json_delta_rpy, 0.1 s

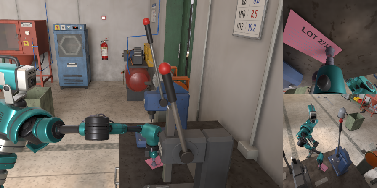R 450 -543 3, 6 -5 -100, -85 -53 -2, 0. Camera -297 -1061 693, 73 59 -33, 64 -77 2

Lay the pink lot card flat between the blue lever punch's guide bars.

{}
